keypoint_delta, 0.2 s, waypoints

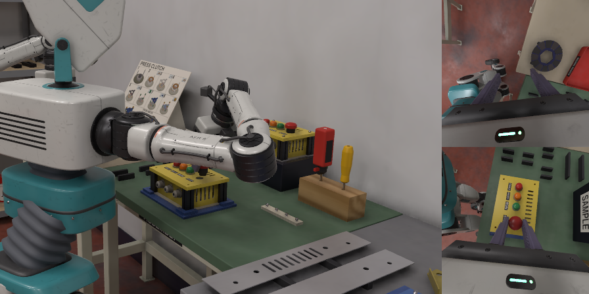R -33 472 1477, -29 87 39, 80 0 59, 36. L -509 430 1756, 0 100 0, 50 0 87, 84. Base. Camera 598, 1 27 96, 100 -3 0

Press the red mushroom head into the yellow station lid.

R491503508507498508491498496 L500500500 B500500500
